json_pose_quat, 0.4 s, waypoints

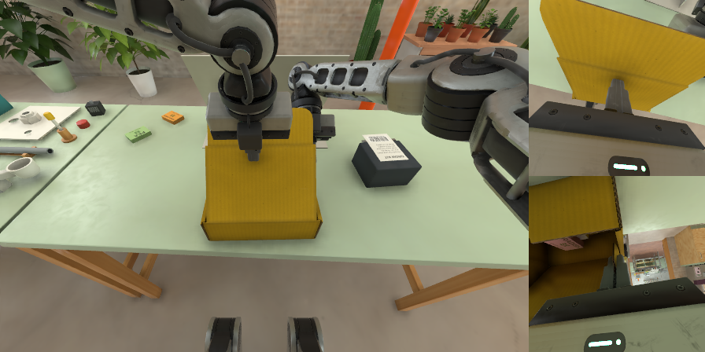R 416 -96 113, -79 -2 -62, 7 -100 -5, 2. L 394 21 184, 27 1 -96, 2 -100 0, 0. Base. Head 0 48. Camera 119 0 427, 67 0 -74, 0 -100 0
{"right": {"position": [0.416, -0.096, 0.113], "rotation": [0.006, -0.899, -0.040, 0.437], "gripper": 0.002}, "left": {"position": [0.394, 0.021, 0.184], "rotation": [0.002, -0.990, -0.011, -0.137], "gripper": 0.000}, "base": [0.000, 0.000, 0.000], "head": [0.002, 0.837]}

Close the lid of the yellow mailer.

{"right": {"rotation": [0.008, -0.901, -0.042, 0.431], "gripper": 0.020}, "left": {"position": [0.393, 0.021, 0.183], "rotation": [0.001, -0.991, -0.011, -0.134]}, "head": [0.000, 0.837]}
